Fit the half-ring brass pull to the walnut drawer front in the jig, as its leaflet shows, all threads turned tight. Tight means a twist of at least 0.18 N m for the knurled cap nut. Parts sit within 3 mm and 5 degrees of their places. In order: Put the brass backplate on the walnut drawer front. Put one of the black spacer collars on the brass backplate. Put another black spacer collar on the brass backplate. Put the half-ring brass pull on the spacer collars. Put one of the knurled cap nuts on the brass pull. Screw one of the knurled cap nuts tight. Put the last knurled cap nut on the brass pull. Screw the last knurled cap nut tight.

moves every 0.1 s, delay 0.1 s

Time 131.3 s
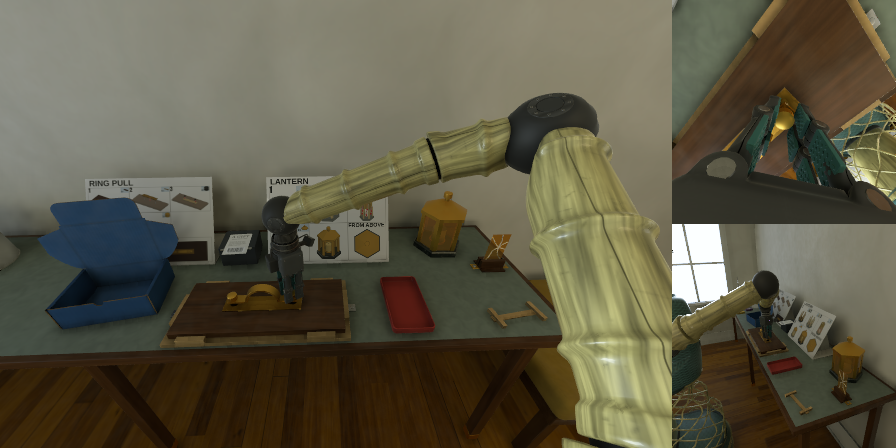C530 R472626374500600500542500409022e580520351

R500500499500553500500e487477490
R500500499500553500500e486478489
R500500499500554500500e483476488
R500500499500555500500e481475486
R500500499500556500500e479474485
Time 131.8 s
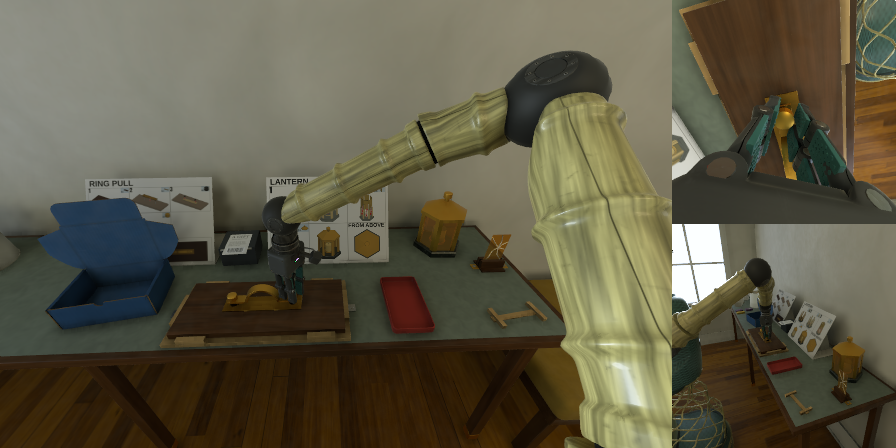C530 R472626374499600500445500417022e572508345

R500500499500556500500
R500500499500555500500e473474482
R500500499500555499500
R500500499500555499500e469476480
R500500499500555500500
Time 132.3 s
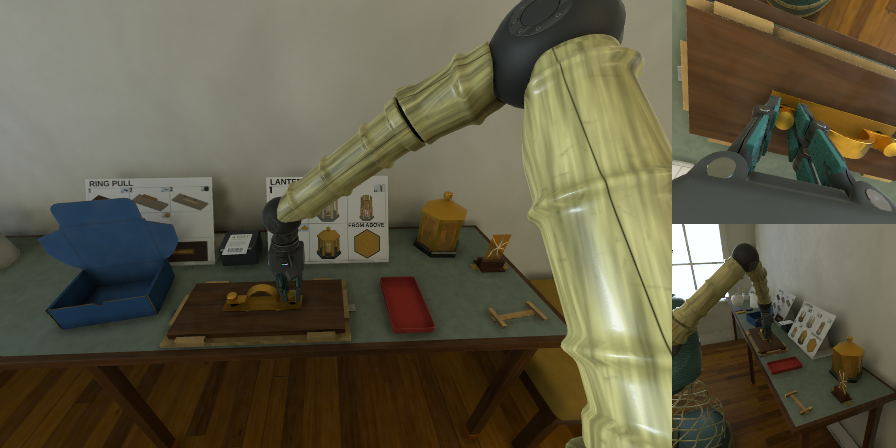C530 R472626374500600500400500507022e559494336

R500500499500555500500
R501500499500555499500e463480476
R500500499500555499500
R501500499500555500500e461484475
R500500499500555499500
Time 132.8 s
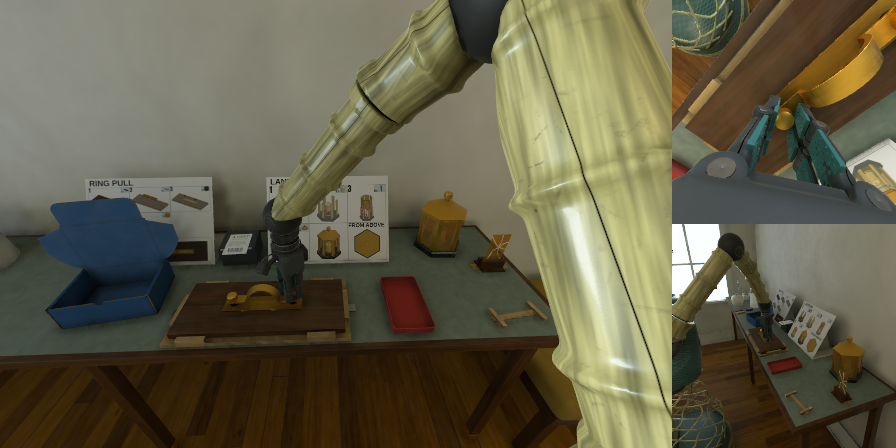C530 R472626374499600500456500590022e541483324

R501500499500555499500e459489475
R501500499500553499500
R501500499500535499500
hold
hold
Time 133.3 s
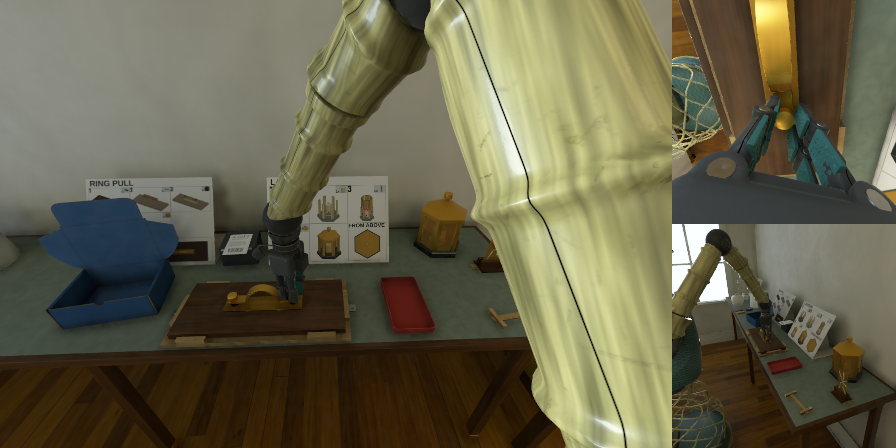C530 R472626374500600500536500593022e523478312

R501500499500477499510e517503511
R501500499500453499507
R501500499500444500500
R499500500500444500500e540512526
R498500500500444500500
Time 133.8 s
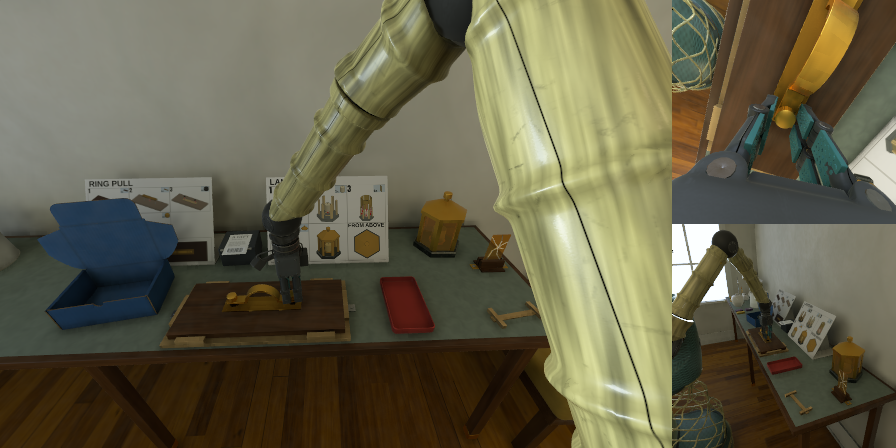C530 R472626374500600500473500596029e532480318

R500500501500444500500e539518526
R500500500500445499500
R499500499500445499500e536522524
R499500500499445500500
R501500501499445500500
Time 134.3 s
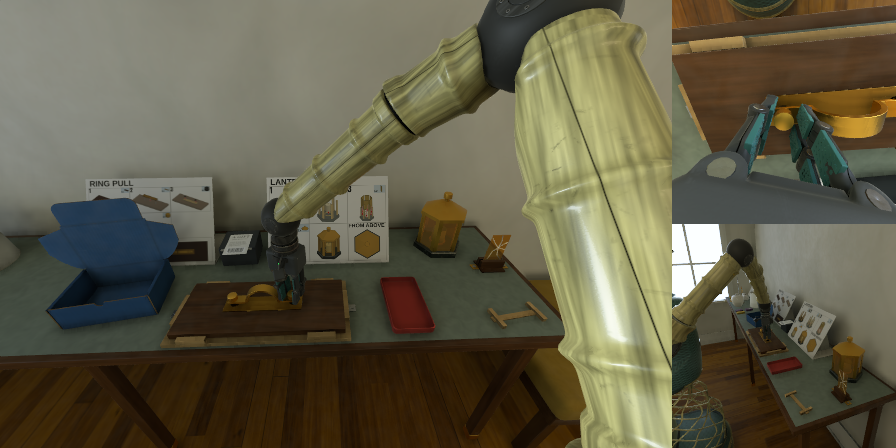C530 R472626374500600500403500524029e553490332

R500500500500445500500e529525520
R499500499500445500500
R500500500500445500500e525527517
R500500500500445500500e523527516
R500500499500445499500e520526515
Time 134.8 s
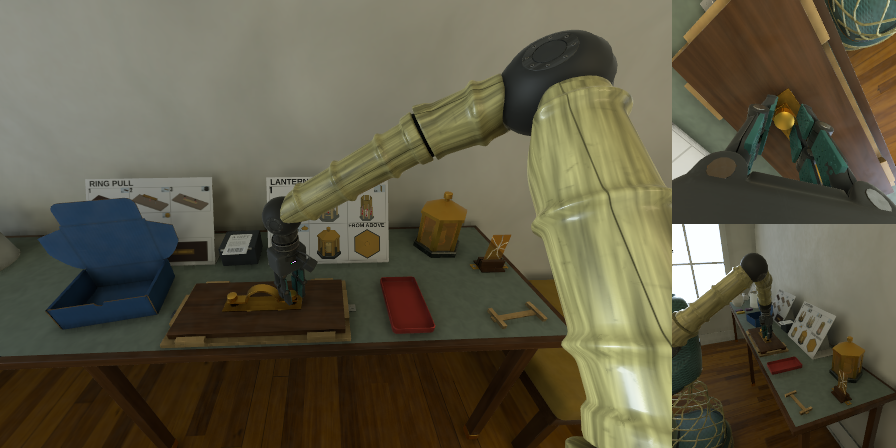C530 R472626374500600500431500428029e568503342

R500500500500445499500
R499501500500446500500e516524512
R499500500500447500500
R500500500500447500500e513522509
R500500499500447500500e513523509
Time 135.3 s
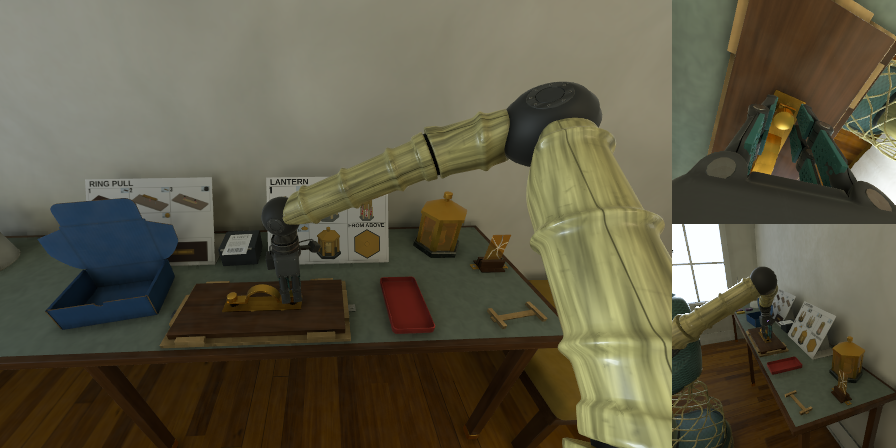C530 R472626374500600500526500403029e577517349

R500501499500448500500
R500500500500448500500e509519507
R499500500500448499500e509519507
R500500500500447500500e507519507
R500500500500447500500e508518506
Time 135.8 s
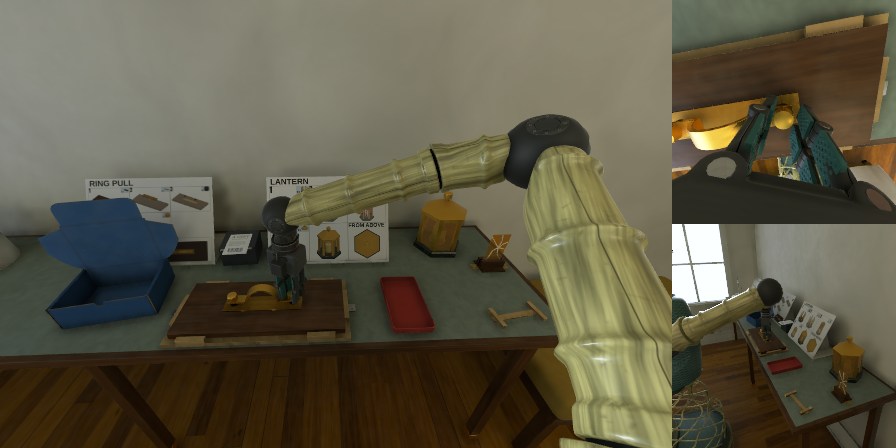C530 R472626374500600500595500469029e583528353

R500500500500448500500
R499500500500448500500e504517505
R499500500501447500500
R500501499500457500500e505512503
R500500499500478500500
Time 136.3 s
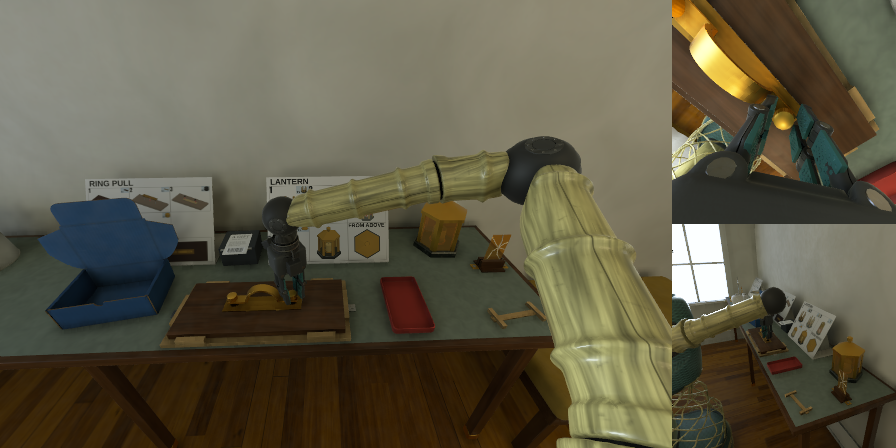C530 R472626374500600500579500562029e587536356

R500500500500504500483
R500500500500531500500e497492498
R500499500500547500500e496488497
R500499500500553500500e495485496
R500499500500553500500
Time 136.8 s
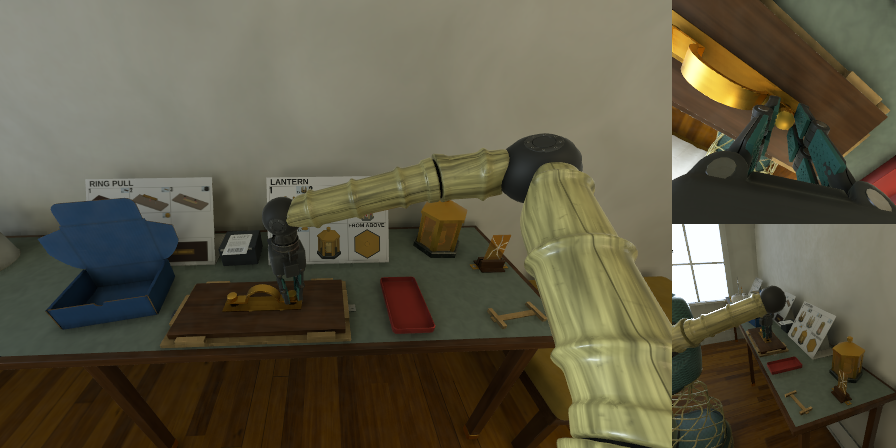C530 R472626374500600500596500528022e586535356

R500499500500553500500e494483494
R500499500500553500500
R500499500500553500500e493482494
R500499500500553500500
R500499500500553500500e491481493
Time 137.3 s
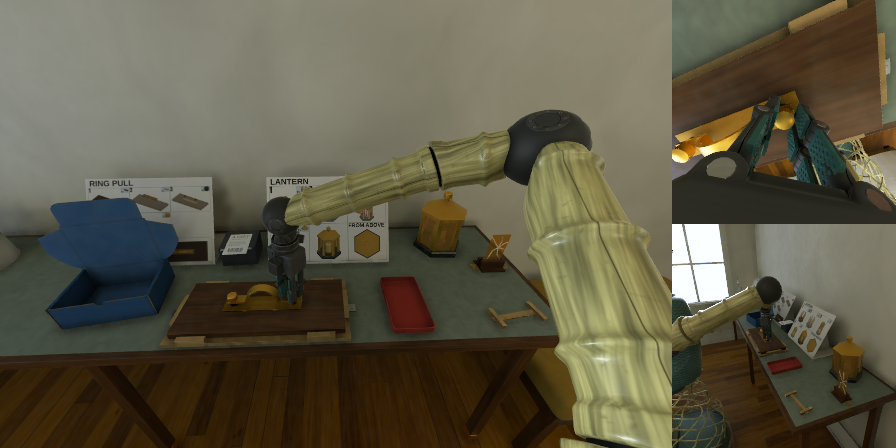C530 R472626374500600500575500434022e582526353

R501499500500553500500
R501499500500552500500e489479491
R501500499500553500500e488479491
R500500499500554500500
R500500499500555500500e483476488
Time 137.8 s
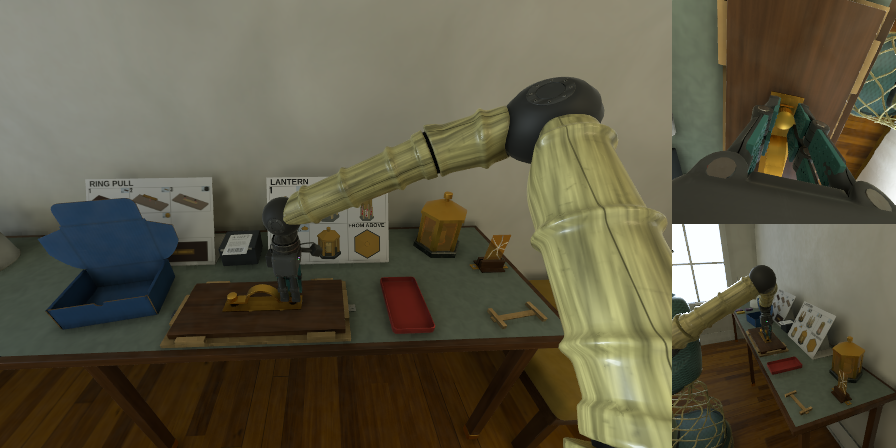C530 R472626374499600500485500401022e577515348

R500500499500555499500
R501500499500555500500e480475486
R501500499500555500500
R501500499500555500500e475475483
R500500499500556499500
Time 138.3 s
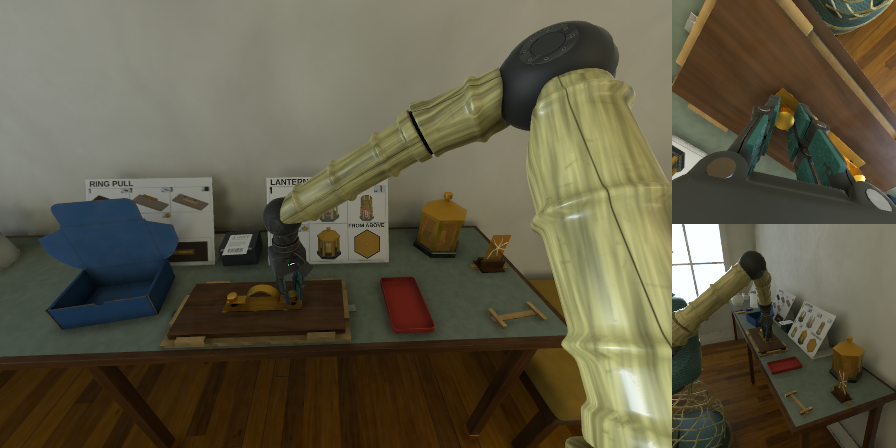C530 R472627374499600500407499463022e567502341

R500500499499556499500e470475480
R500500499500555500500
R501500499500555500500e467477478
R500500499500555499500
R500500499500555499500e463481476
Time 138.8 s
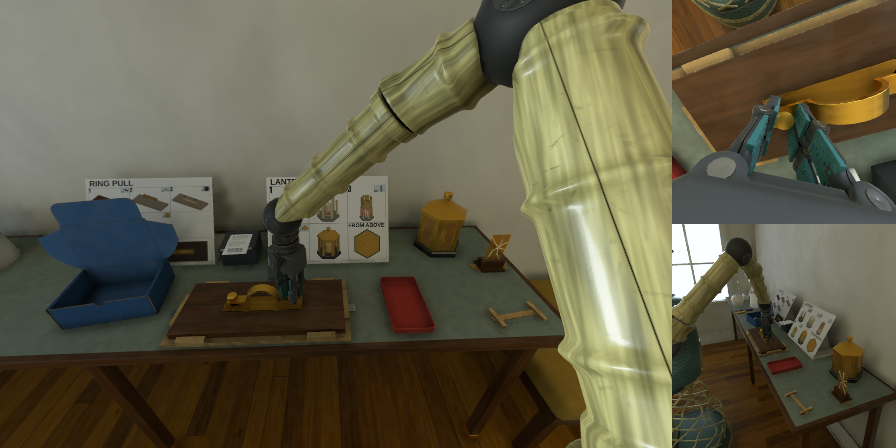C530 R472626374499600500422499562022e551488330

R500500499500555499500
R501500499500556500500e461485475
R501500499500556499500
R501500499500554499500e460490475
R501500499500536499500
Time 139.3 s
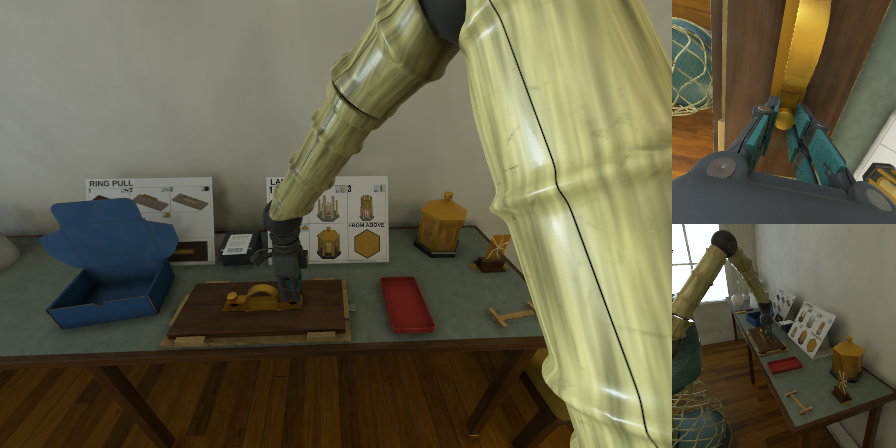C530 R472626374499600500515500599022e531480317

R501500499500514499500
hold
hold
R500500500500500500500
hold
hold
